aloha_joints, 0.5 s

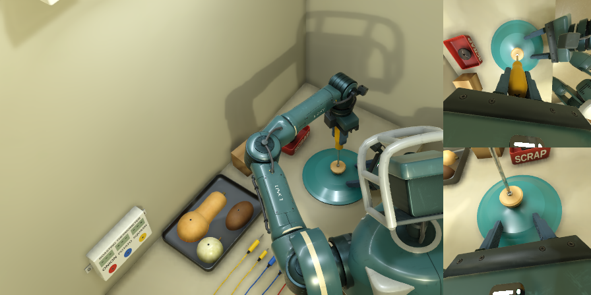R joints 23 38 -46 114 -139 51 4, 465 -70 37, 50 56 -66, 74 -67 -1, 64. L joints 100 5 -97 70 -78 88 167, 502 -25 203, -1 0 -100, -98 -22 1, 27. Torso joints 450. Base. Camera -491 410 1552, 62 -6 -78, -23 -97 -11
[1.748, 0.088, -1.691, 1.223, -1.362, 1.538, 2.911, 0.25, 0.405, 0.666, -0.802, 1.983, -2.431, 0.888, 0.072, 0.58, 0.450, 0.000, 0.000, 0.000]

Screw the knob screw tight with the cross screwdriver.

[1.709, 0.089, -1.663, 1.220, -1.411, 1.543, 2.137, 0.00, 0.408, 0.660, -0.808, 1.970, -2.427, 0.893, 0.068, 0.58, 0.449, 0.000, 0.000, 0.000]
